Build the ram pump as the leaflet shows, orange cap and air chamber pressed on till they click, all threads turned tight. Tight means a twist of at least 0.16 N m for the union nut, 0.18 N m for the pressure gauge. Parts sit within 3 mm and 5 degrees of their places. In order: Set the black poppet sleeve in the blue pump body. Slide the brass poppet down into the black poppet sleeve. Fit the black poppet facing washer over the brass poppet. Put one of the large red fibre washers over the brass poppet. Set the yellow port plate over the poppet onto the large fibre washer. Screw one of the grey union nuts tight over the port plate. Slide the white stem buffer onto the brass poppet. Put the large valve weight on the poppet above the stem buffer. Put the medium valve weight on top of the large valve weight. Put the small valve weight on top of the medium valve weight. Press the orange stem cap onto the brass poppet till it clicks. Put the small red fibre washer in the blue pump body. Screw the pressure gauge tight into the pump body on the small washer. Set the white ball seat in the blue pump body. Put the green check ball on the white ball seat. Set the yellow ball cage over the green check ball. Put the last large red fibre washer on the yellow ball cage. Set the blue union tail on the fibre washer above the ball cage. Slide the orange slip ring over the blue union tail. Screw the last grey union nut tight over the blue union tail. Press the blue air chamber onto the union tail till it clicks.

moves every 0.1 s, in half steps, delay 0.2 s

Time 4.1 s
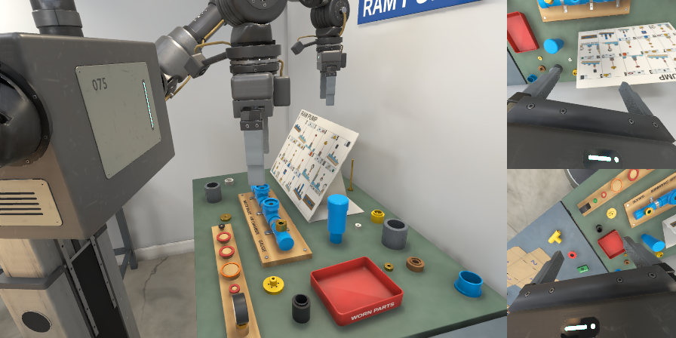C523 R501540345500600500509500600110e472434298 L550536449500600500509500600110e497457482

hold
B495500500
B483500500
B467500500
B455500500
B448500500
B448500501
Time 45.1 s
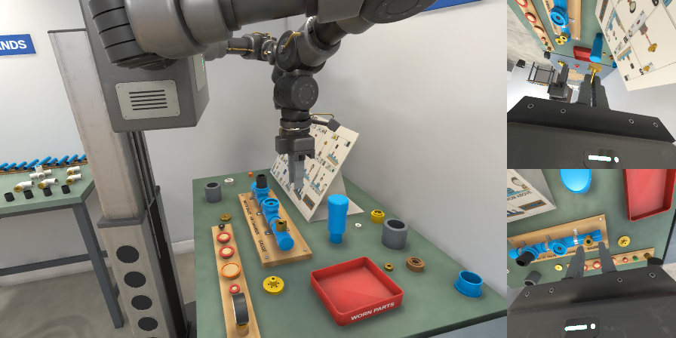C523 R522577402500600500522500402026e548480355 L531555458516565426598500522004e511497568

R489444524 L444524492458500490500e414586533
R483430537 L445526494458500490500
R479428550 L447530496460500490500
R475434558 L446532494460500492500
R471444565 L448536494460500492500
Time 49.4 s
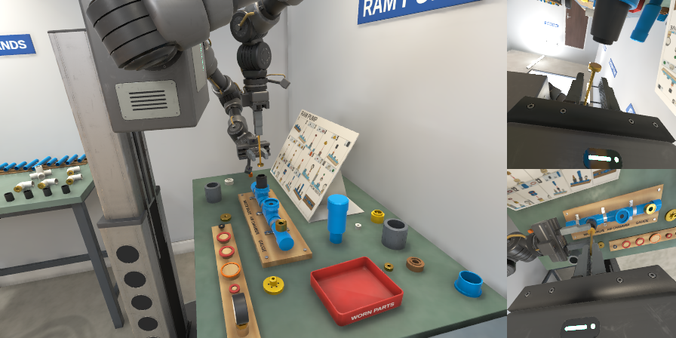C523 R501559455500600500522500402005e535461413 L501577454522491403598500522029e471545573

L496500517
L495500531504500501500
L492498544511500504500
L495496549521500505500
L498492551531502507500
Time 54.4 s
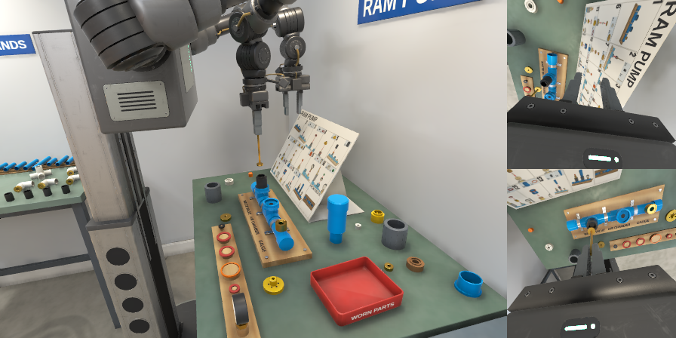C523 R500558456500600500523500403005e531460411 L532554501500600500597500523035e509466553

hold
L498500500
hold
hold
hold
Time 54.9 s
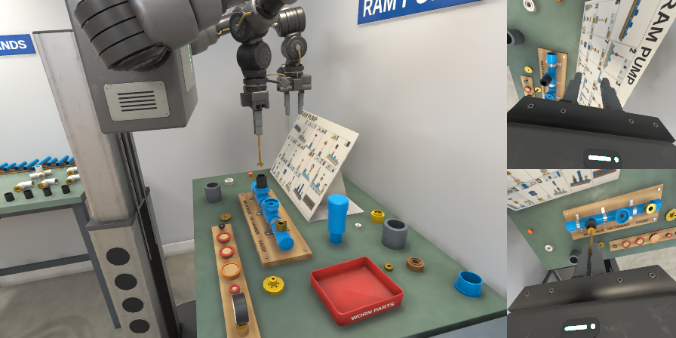C523 R500558455500600500522500402005e531460410 L533554500500600500598500522035e510466552

hold
R500520500
R500538500
R500538500
R500526500
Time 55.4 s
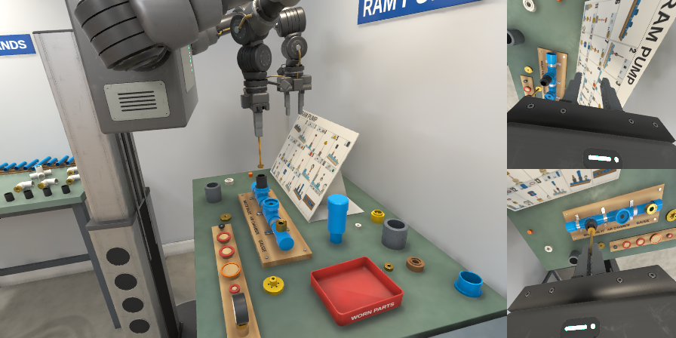C523 R500561455500600500521500402005e531461411 L533554499500600500598500522035e510466552

R500522500
R500522498
R498532498
R500542498
R500546500
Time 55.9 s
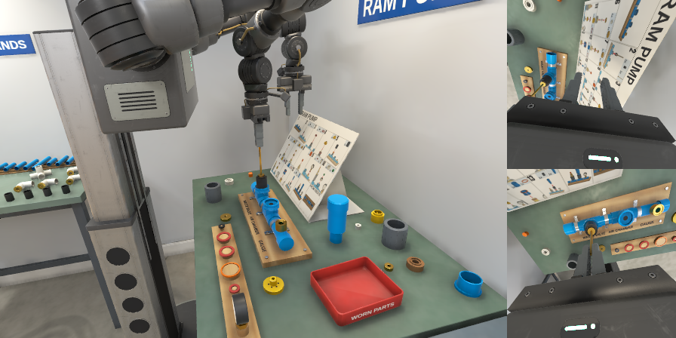C523 R501568455500600500522500402005e532468413 L533554499500600500598500522035e510466552

R500538500
R498522500
hold
hold
hold
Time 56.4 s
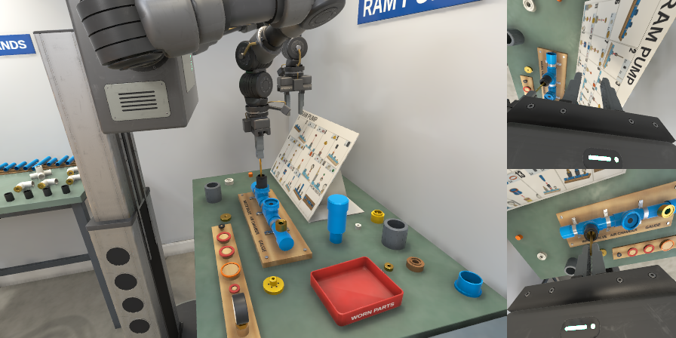C523 R501577455500600500522500402005e533476415 L533555500500600500598500522035e510466552

hold
R500500500500500500514 L517496504500500500508e499484494
L538490508e502474484
L565482514e505474479
R500496498 L586480517
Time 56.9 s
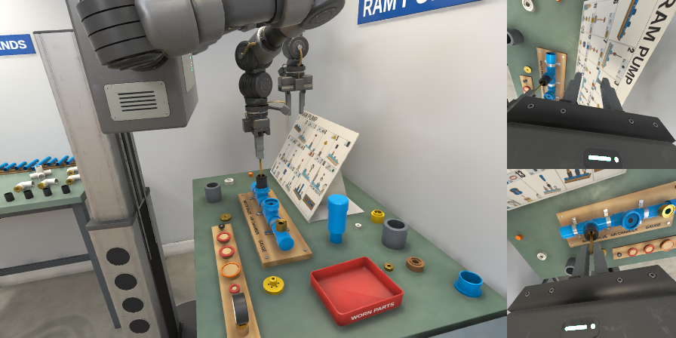C523 R500577455500600500521500402017e533476415 L535554500500600500598500522036e510465552

R500480498 L601486523
R497464496500500500518 L605500523
R488460486 L601522523
R474470474 L592544520
R457504458e497498505 L577568517
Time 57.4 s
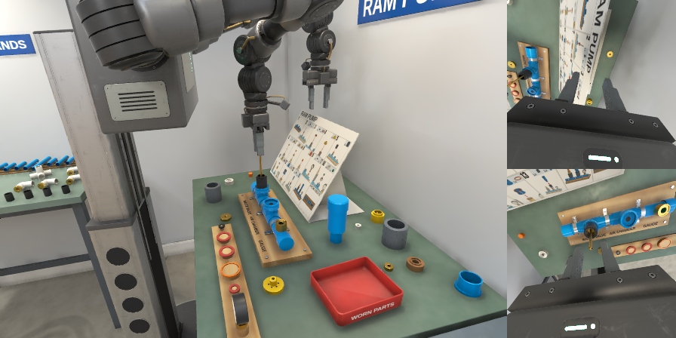C523 R500572455500600500521500402037e533473414 L559552505499600499598501522043e514462544

R447538447 L561586513
R441566442 L542602510e527566466
R443578446e503600520 L528608508
R445584448e501616518 L515606504
R445588448 L506604501
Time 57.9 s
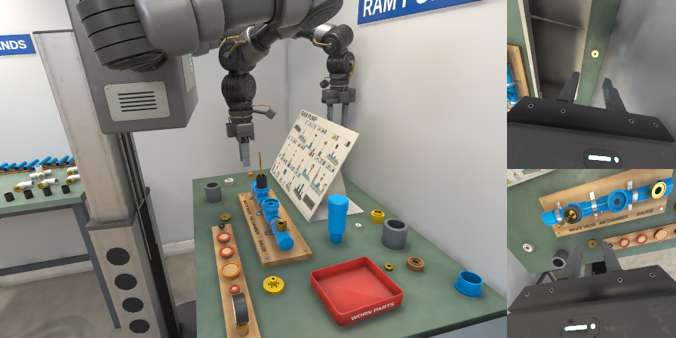C523 R488579443500600500521500402037e532476416 L575572508499600500598501521043e523476533

R448590449e486620512 L500600498
R450590451e480630499 L500594498
R453588457e477622493 L500590500
R459584460 L500588500e499578478
R471566472 L498584498
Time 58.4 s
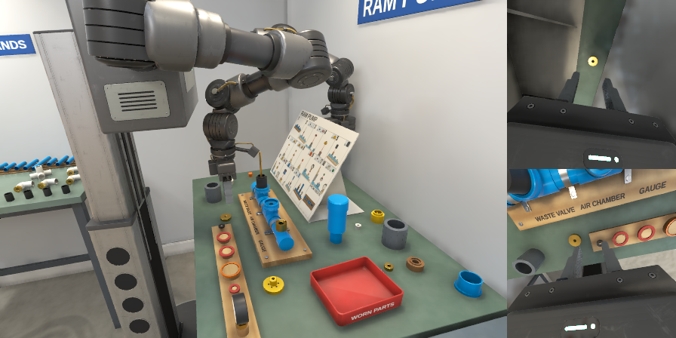C523 R474602430500600500521500402037e530507419 L576597509499600500598501522043e526494527

R481544483 L498576500
R491522493 L500558500
L500540500
L500522500
hold
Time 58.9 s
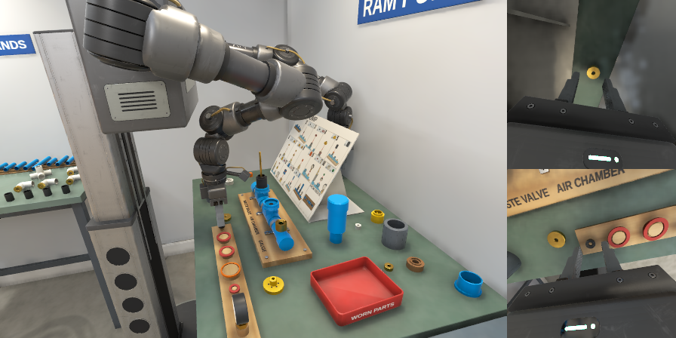C523 R469615425500600500521500402037e525525417 L576616509499600500598501522043e525511520

hold
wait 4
L500498502
hold
hold
hold
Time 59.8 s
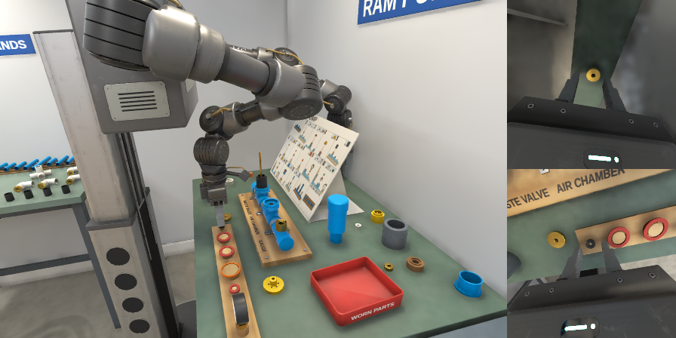C523 R469615425500600500521500402037e525525417 L576618509500600500598500522043e525514518

R500512502
R503522504e500530476 L500500498
R502526502e499538468
R500522500e498534472
hold
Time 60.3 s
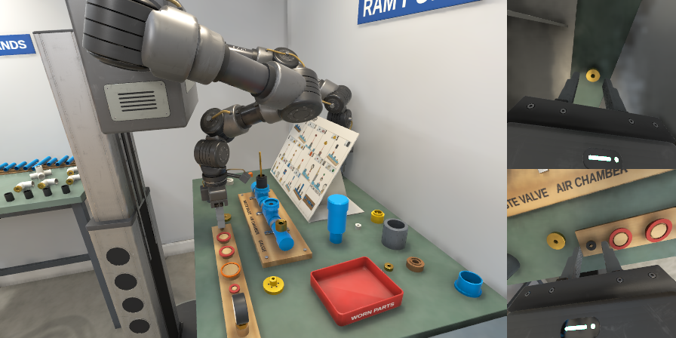C523 R469617426500600500522500402037e525527415 L576617509500600500598500522043e525514518

R500504500
hold
R500500500500500500479
hold
hold
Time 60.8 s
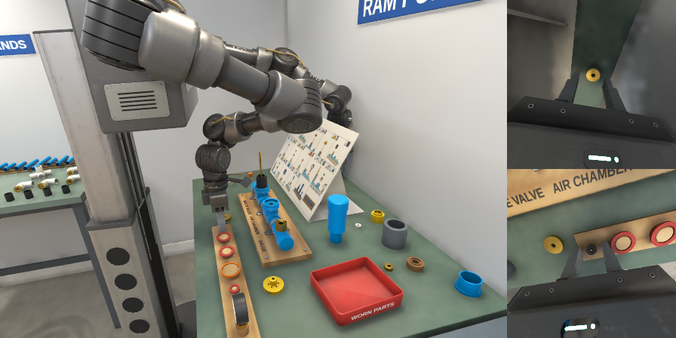C523 R469620426500600500522500402037e525532411 L576618509500600500598500522043e525514518

hold
hold
hold
R500492502
R503476504
R510454513
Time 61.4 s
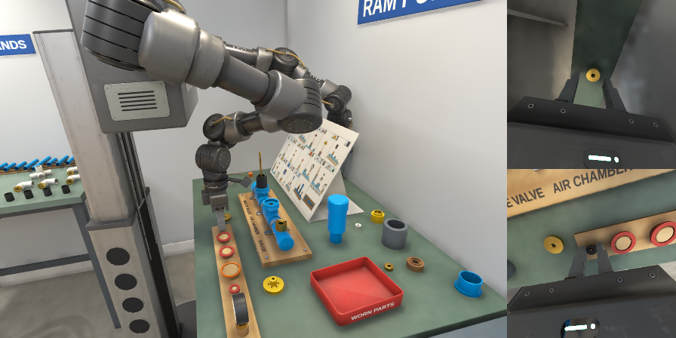C523 R469620426500600500522500402019e525532411 L576618509500600500598500522043e525514518

R524434525
R536422535
R543418542500502500500e530404512
R545418544e526382514
R547416545500502500500e523384505
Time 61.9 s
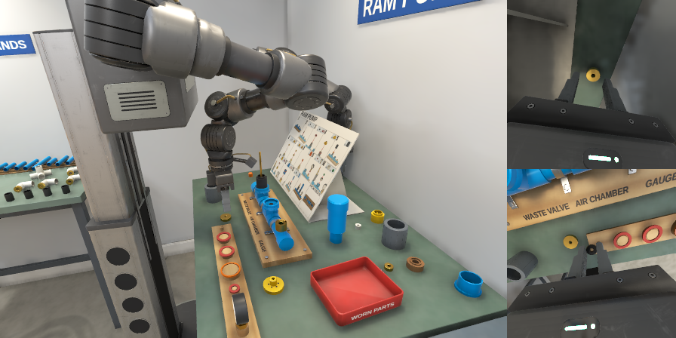C523 R475605431500600500521500402019e529519415 L576618509500600500598500522043e525514518

R548414547500502500500e519396493
R548418547e516408485
R550420547500502500500e511416482
R550418549500504500500
R548424547e504420483
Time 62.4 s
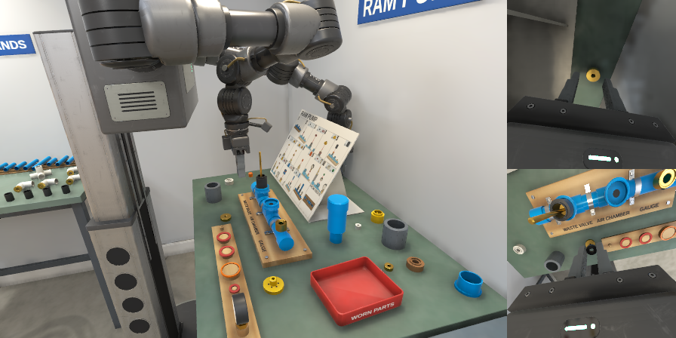C523 R487583443500600500520500402019e534492415 L576617509500600500598500522043e525514518

R545430544e493412491
R538446537e495432491
R529468528e495462495
R517488516
hold
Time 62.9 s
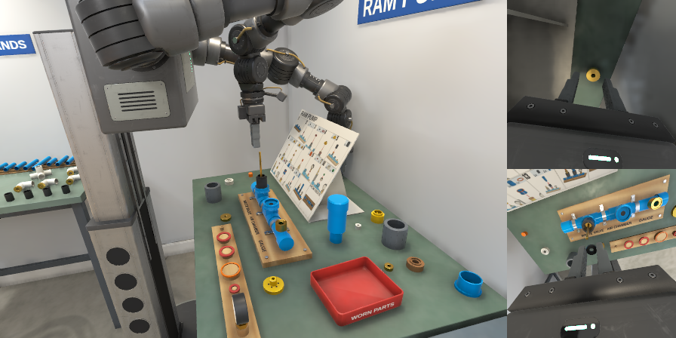C523 R499566454500600500518500402019e534472412 L576617509500600500598500522043e525514518

hold
hold
hold
hold
R502514500
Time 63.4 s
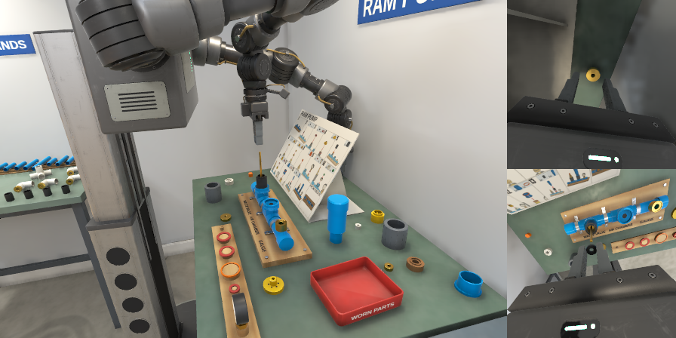C523 R500565455500600500518500402019e533470412 L576617509500600500598500522043e525514518

R504528501
R504530501
R502522500
R500518500
R500518498
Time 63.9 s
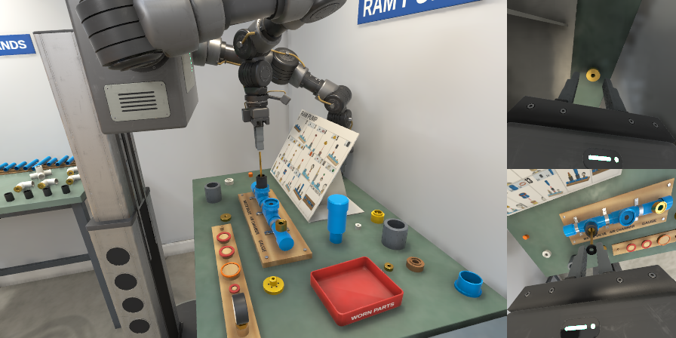C523 R501570455500600500518500402019e534473412 L576618509500600500598500522043e525514518

R500524498
R502532500
R500544500
R500556500
R500560500
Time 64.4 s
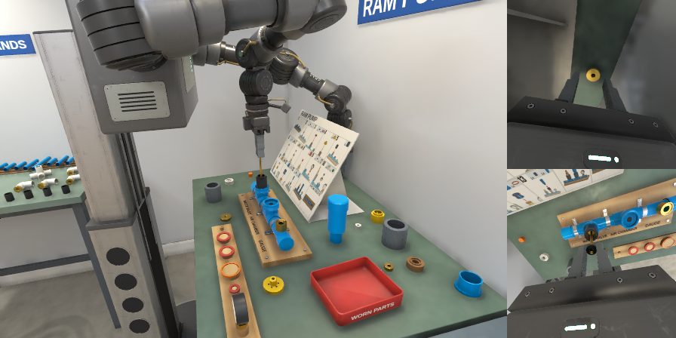C523 R501577455500600500518500402019e534478413 L576617509500600500598500522043e525514518

R500560500
R500548500
R498532498
R498516498e503524493
Re503516493
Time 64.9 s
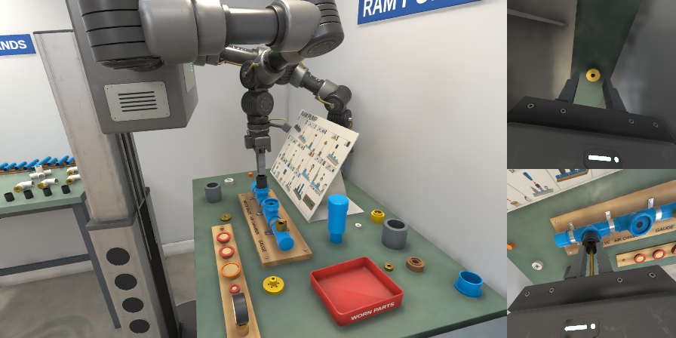C523 R501591455500600500518500402019e534491415 L576618509500600500598500522043e525514518

R500500500
hold
hold
R500500500500500500514
hold
hold
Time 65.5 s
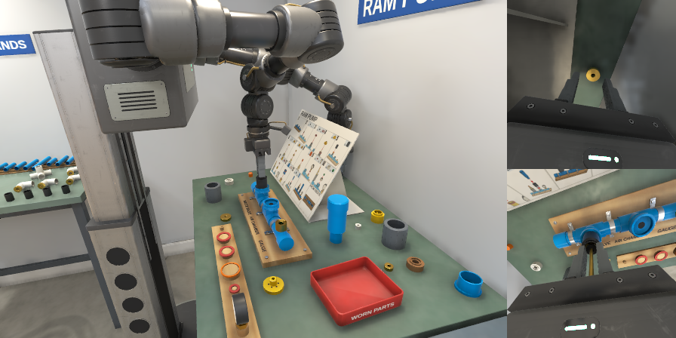C523 R501592455500600500518500402019e534494414 L576618509500600500598500522043e525514518

hold
R500488500
R500470500
R500446500
R498426500
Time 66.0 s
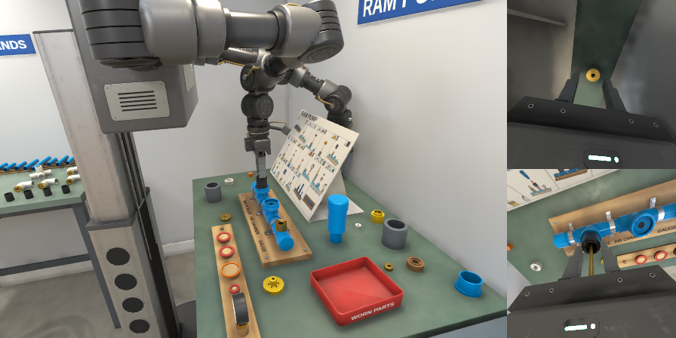C523 R501592455500600500518500402033e534493414 L576618509500600500598500522043e525514518

R500414498
R497414492e500424486
R490432475500500500525
R481464452
R471500432
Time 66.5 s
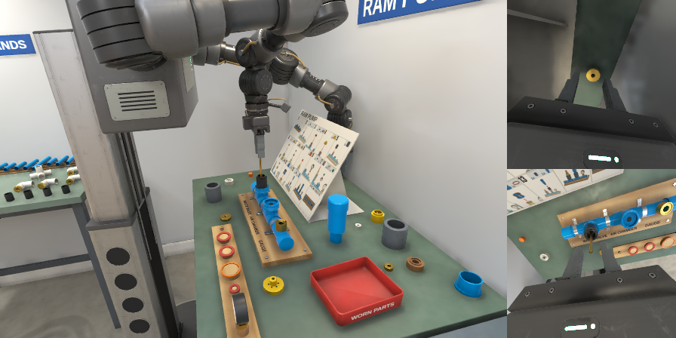C523 R501573455500600500518500402033e535478412 L576618509500600500598500522043e525514518

R467530416
R462550411500498502500
R462560411
R463566415
R465568418498498500500
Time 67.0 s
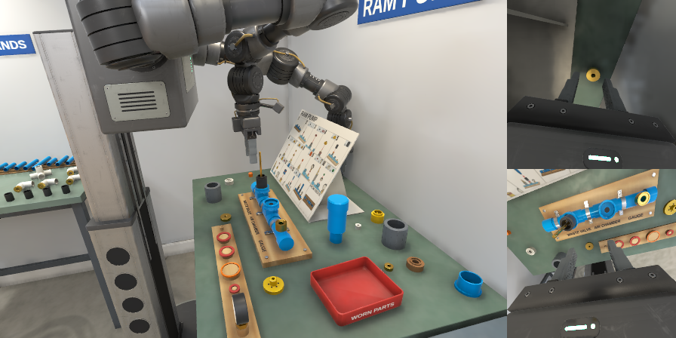C523 R493574437500600501518501402058e538479405 L576617509500600500598500522043e525514518

R468570420
R468572420500498500500e493580495
R468576422500498500500e490576498
R468576424
R469576428500498500500
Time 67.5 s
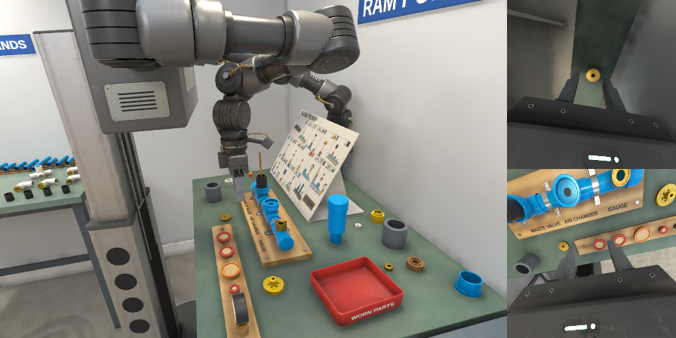C523 R484592416500600501520501402058e539500402 L576617509500600500598500522043e525514518

R473574431
R477566443
R486548464
R491528481e490538461
Re495520481
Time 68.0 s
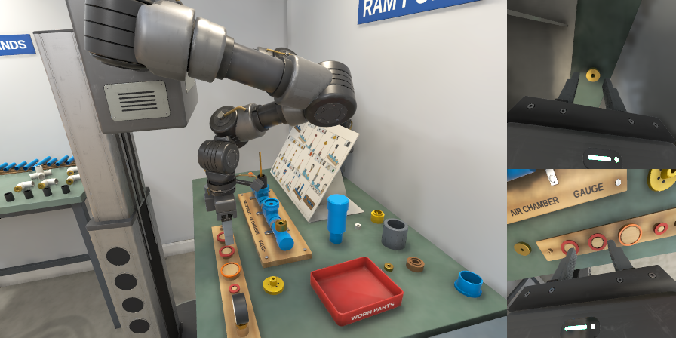C523 R477611398500600501521501402058e536525391 L576618509500600500598500522043e525514518

R500502500
hold
hold
R500512502
R501522504
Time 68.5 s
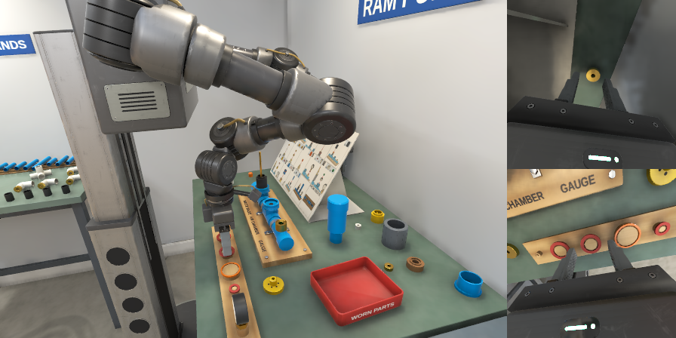C523 R476615396500600501521501402058e535530385 L576618509500600500598500522043e525514518

R500526502498500500500
R500520500
R500512500
hold
hold
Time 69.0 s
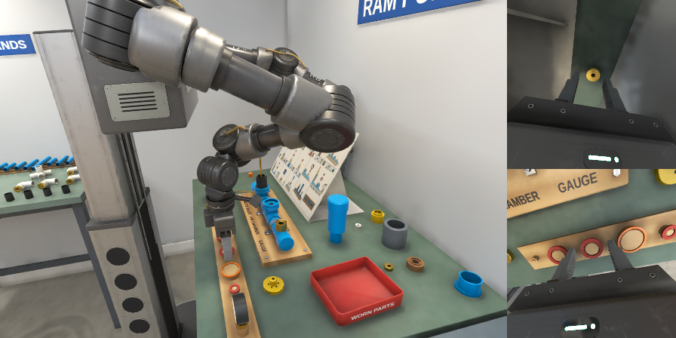C523 R476619396500600500522500402058e534533381 L576618509500600500598500522043e525514518

R500500500500500500479
hold
hold
hold
R500496500
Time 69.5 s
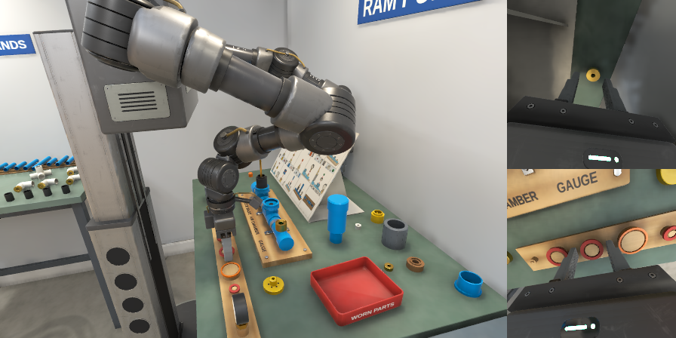C523 R476620396500600500522500402045e534534380 L576618509500600500598500522043e525514518

R501482504
R504466512
R511446533
R520434554
R526426567
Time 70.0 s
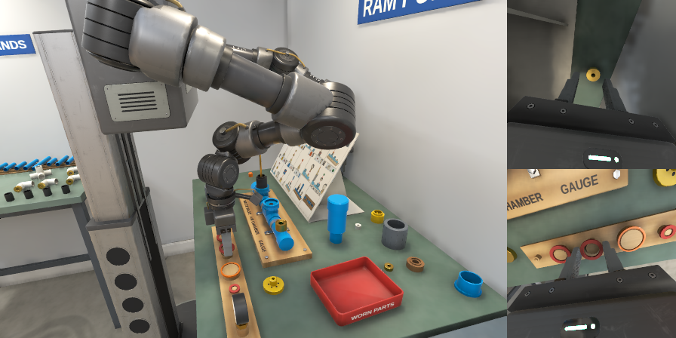C523 R476617397500600500521500402040e535531384 L576617509500600500598500522043e525514518

R529422572500502500500
R532422576
R532424578500502500500
R532426580
R532426580502502500500
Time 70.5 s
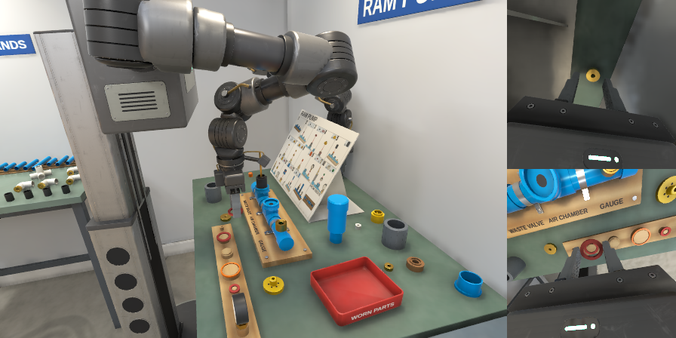C523 R483598414500600500521500402040e539507401 L576618509500600500598500522043e525514518

R532428580502502500500
R533430582500504500500
R533432584e488424516
R535436586e483432519
R533446582502502500500
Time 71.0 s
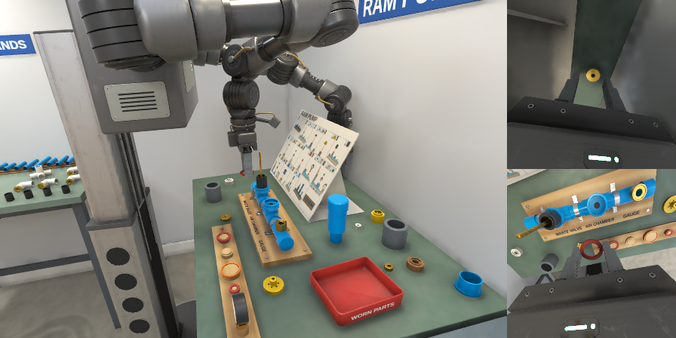C523 R492579434500600500519500402040e538484406 L576618509500600500598500522043e525514518

R529462572
R522484551
R515504530
R506510513
hold
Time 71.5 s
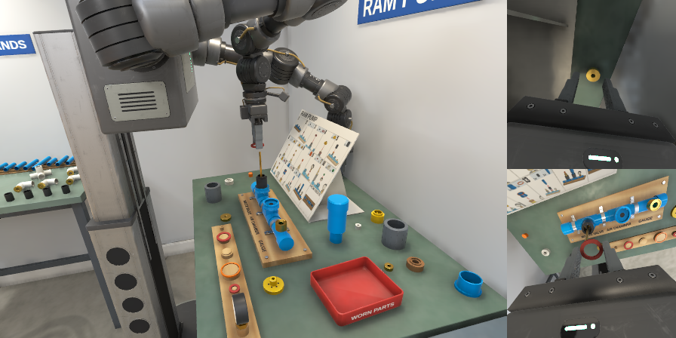C523 R500567454500600500517500401040e535472411 L576618509500600500598500522043e525514518

R500502498
hold
hold
R500508500
R502514500
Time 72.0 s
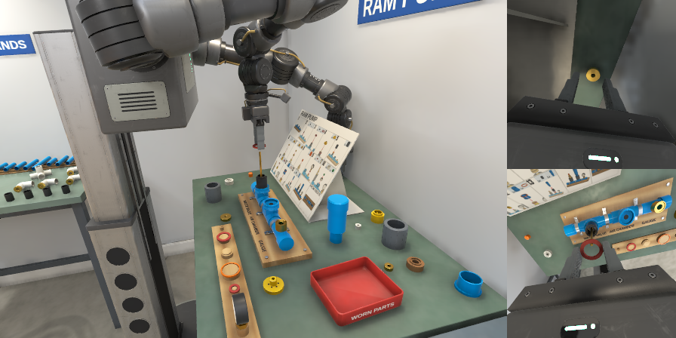C523 R501568455500600500517500401040e534474411 L576617509500600500598500522043e525514518

R502514500
R500512500
R498522500
R498538500
R500554500
